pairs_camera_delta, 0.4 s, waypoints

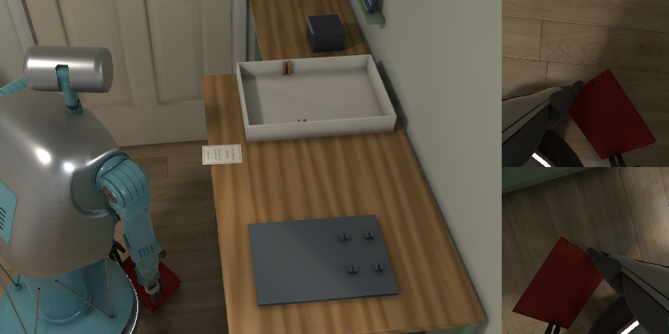R -395 405 2210, -50 -15 85, 34 87 35, 29, tips 56 104 75, 27 143 97, 5 153 103. L -457 362 2249, 72 69 7, 42 -36 -83, 30, tips 55 -104 74, 26 -144 97, 5 -155 100. Base. Camera 2049, 1 -68 -73

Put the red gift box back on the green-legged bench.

R: position x=-4 y=-3 z=+1 rotation rx=+0.5 ry=-0.7 rz=+0.6 grip=+1 thumb thumb_x=+0 thumb_y=+0 thumb_z=+0 index index_x=+0 index_y=+0 index_z=+0 middle middle_x=-1 middle_y=+1 middle_z=-4 | L: position x=+3 y=+2 z=-3 rotation rx=-0.2 ry=+0.2 rz=-0.2 grip=-1 thumb thumb_x=+0 thumb_y=+0 thumb_z=+1 index index_x=+1 index_y=-1 index_z=-1 middle middle_x=-1 middle_y=+3 middle_z=+3 | base forward=+0 left=+0 turn_left=+0.0
